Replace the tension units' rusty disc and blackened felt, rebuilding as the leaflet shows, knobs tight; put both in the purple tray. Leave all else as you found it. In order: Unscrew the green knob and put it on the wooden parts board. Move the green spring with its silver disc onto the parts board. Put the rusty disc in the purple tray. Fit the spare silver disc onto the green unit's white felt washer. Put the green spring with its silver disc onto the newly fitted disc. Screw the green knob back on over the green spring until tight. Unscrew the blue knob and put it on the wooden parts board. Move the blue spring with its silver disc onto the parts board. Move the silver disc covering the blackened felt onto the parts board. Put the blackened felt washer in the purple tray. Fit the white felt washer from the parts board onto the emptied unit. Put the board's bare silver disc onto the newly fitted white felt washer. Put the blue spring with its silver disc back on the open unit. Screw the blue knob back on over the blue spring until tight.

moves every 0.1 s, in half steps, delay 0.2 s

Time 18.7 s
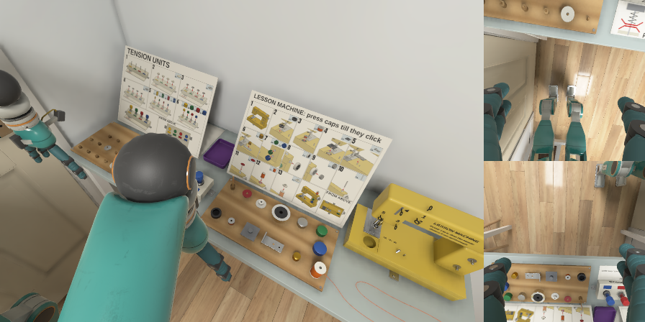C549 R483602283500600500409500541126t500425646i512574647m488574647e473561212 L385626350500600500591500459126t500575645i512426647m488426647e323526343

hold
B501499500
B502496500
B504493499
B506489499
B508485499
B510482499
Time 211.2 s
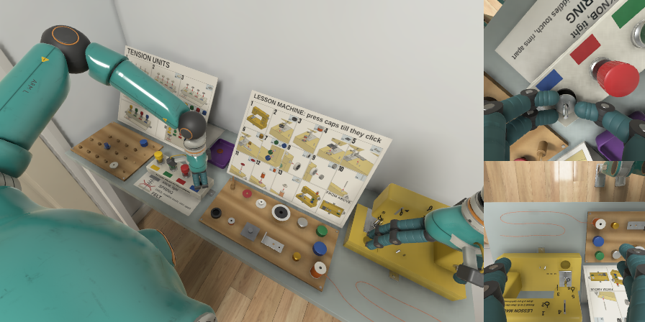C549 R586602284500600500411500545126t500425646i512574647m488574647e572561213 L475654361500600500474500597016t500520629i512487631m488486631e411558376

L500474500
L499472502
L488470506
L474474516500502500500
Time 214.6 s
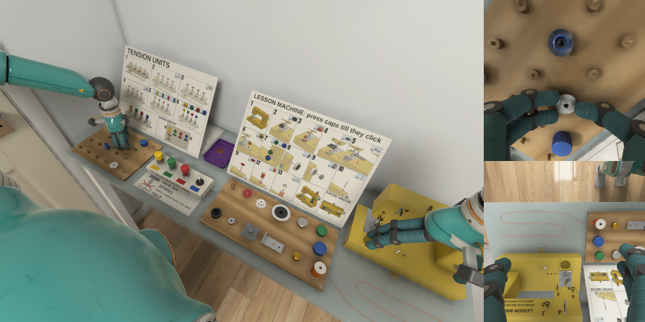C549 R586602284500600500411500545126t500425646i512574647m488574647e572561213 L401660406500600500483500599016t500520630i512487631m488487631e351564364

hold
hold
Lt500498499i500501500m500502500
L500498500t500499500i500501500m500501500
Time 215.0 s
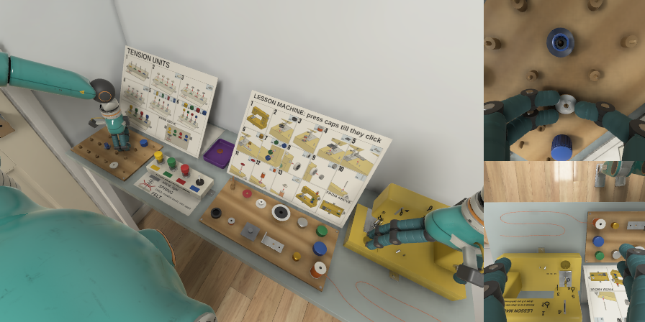C549 R586602284500600500411500545126t500425646i512574647m488574647e572561213 L401662406500600500483500599016t500520629i512487631m488487631e352564364

Lt500502500i500498500m500498500
L500496500t500503500i500497500m500497500
L500484500t500505500i500494500m500494500
L505468496t500508500i500488500m500488500
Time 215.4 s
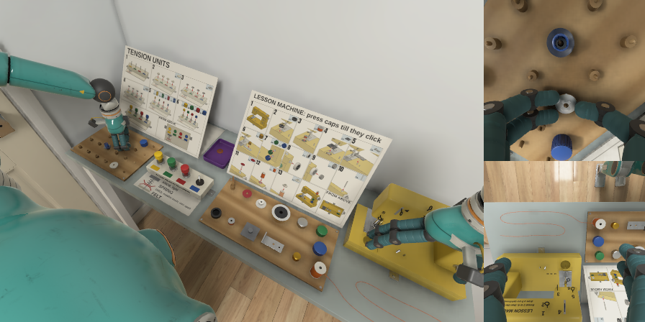C549 R586602284500600500411500545126t500425646i512574647m488574647e572561213 L401661406500600500483500599017t500520630i512486631m488486631e352564364

L521456488t500505500i500490499m500490499
L539448477e505478496
L562452466e516478505
L579462456e528480513
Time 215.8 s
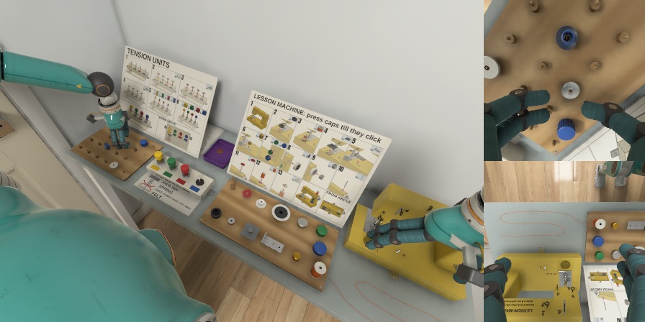C549 R586602284500600500411500545126t500425646i512574647m488574647e572561213 L403654404500600500483500599035t500527630i512476631m488476631e350562363

L584474449e540480519
L587478447498500499500
L587484447
L590488447
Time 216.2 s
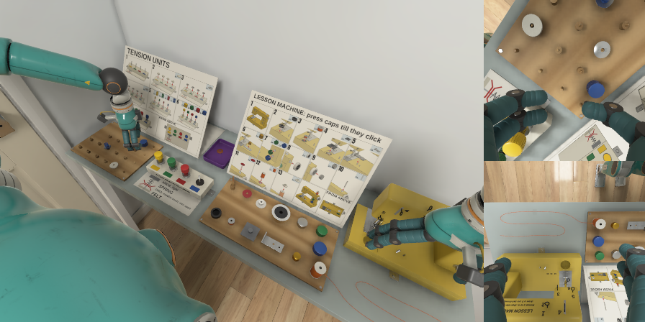C549 R586602284500600500411500545126t500425646i512574647m488574647e572561213 L420646394500600501483499599037t500528630i512474630m488474630e356557365

L589492448
L589494448e577486523
L588496450e582486520
L590498447e592490517
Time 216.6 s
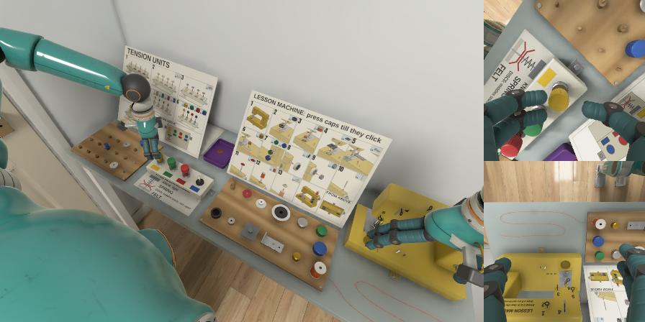C549 R586602284500600500411500545126t500425646i512574647m488574647e572561213 L439644382500600500483500599037t500528630i512474630m488474630e370555371

L590502447500500500500
L589504448
L581508453
L570510457
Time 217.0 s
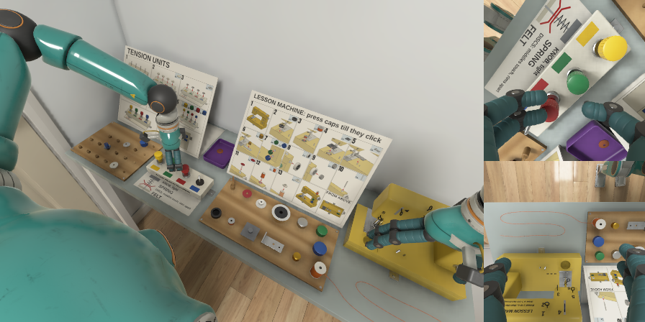C549 R586602284500600500411500545126t500425646i512574647m488574647e572561213 L459644371500600500483500599037t500528630i512474630m488474630e389553375

L558512468
L542516476
L522526486
L508534496
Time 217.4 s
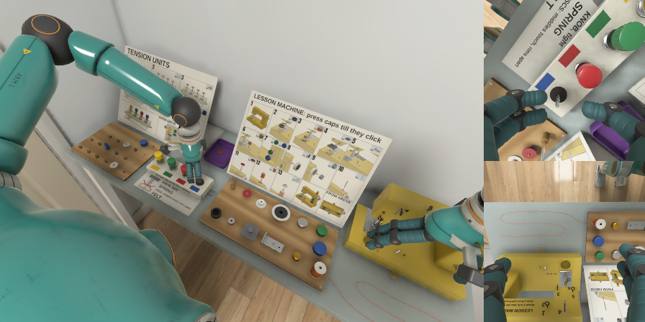C549 R586602284500600500411500545126t500425646i512574647m488574647e572561213 L473646362500600500483500599037t500528630i512474630m488474630e406554375

L503540500e516514502
L500540500e513516502
L500532500
L500522500
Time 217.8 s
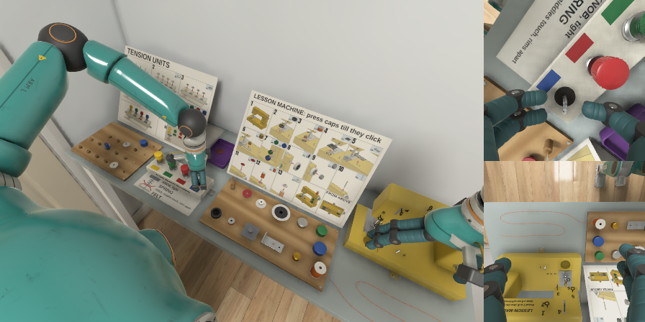C549 R586602284500600500411500545126t500425646i512574647m488574647e572561213 L475654361500600500483500599037t500528630i512474630m488474630e411558375

L499512502
hold
hold
hold
